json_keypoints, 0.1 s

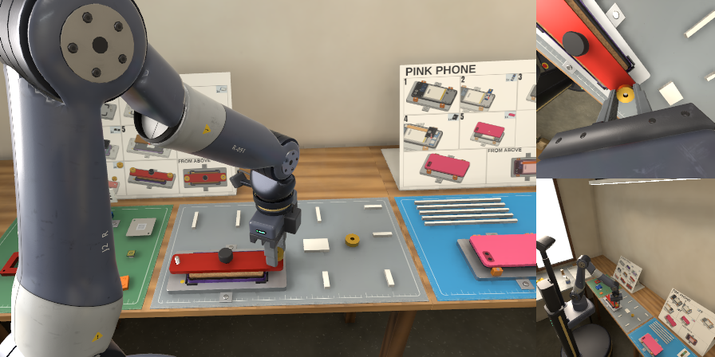R 287 -294 52, -1 0 -100, 82 -57 -1, 29. Base. Camera -196 -207 596, 79 -13 -60, -20 -98 -4
{"arm": {"points": [288.0, -294.7, 172.3, 267.0, -280.2, 52.5, 307.4, -308.2, 52.2]}, "base": [0.0, 0.0, 0.000]}

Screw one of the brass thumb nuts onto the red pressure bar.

{"arm": {"points": [288.4, -294.1, 171.2, 277.7, -275.1, 51.3, 297.1, -313.3, 51.1]}, "base": [0.1, 0.0, 0.000]}
